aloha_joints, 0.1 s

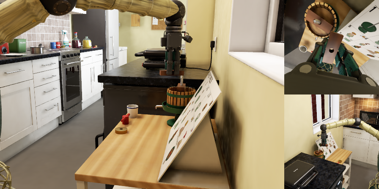R joints 122 2 57 57 -46 -85 39, 889 105 261, -1 0 -100, 7 -100 0, 33. Torso joints 423. Camera 759 -982 400, 1 98 -22, 100 0 1
[2.128, 0.027, 0.990, 0.987, -0.799, -1.488, 0.685, 0.30, 0.423]

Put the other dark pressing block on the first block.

[2.084, -0.095, 0.960, 0.766, -0.764, -1.548, 0.765, 0.22, 0.423]
